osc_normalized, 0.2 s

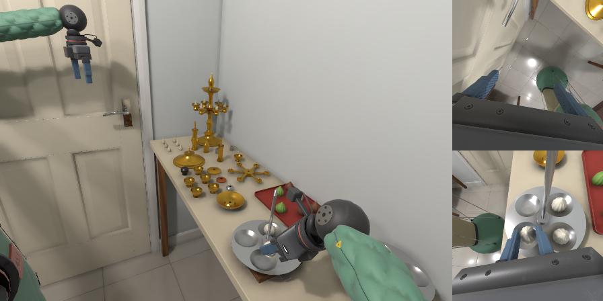R 580 -327 80, 7 64 -77, 99 -10 1, 31. L 512 558 358, 0 0 -100, 0 -100 0, 110. Base. Camera 161 -530 521, 69 60 -40, 68 -73 6

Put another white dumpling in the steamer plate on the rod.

[-0.041, 0.027, -0.116, 0.002, -0.001, 0.022, 0.45, 0.003, 0.000, -0.001, 0.000, 0.000, 0.000, -1.00, 0.000, 0.000, 0.000]
